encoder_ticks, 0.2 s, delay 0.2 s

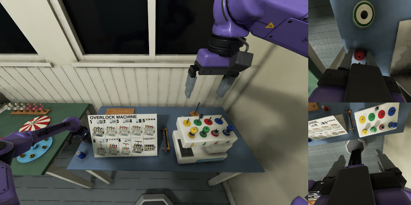R joints 152 41 69 98 7 -134 105, 389 -169 1267, 0 0 -100, 0 -100 0, 94. L joints 91 57 47 67 -53 -60 -1, 517 491 736, 0 -1 -100, -34 -94 1, 42. Torso joints 745. Base. Camera 133 -2 1466, 73 -2 -68, -3 -100 0
3774,2519,2832,3167,2129,523,3240,94,3082,2694,2578,2807,1447,1360,2034,42,745,0,0,2048

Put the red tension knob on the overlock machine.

3774,2519,2832,3167,2129,522,3240,94,3083,2695,2578,2808,1447,1360,2034,0,745,0,0,2048
